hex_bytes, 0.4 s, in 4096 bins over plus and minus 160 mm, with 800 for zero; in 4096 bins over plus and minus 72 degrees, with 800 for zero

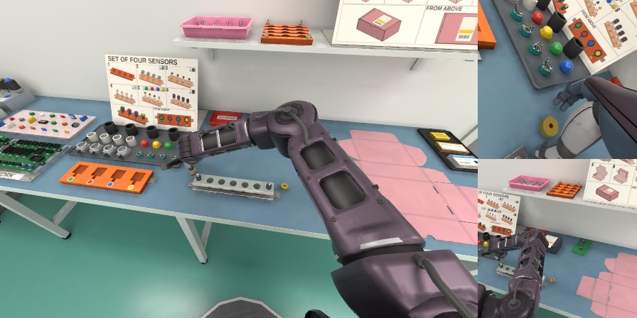R -171 496 431, 0 100 0, -36 0 93, 57, tips 13 4 105, 20 74 106, 5 74 105, -8 34 51, -18 34 46. Base. Head -12 46. Camera 519, 0 72 69, 100 0 0

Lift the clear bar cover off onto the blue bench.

7986AB4747FE8058784558008008008008008008008008008017FB81C80B7F0822800800800800800
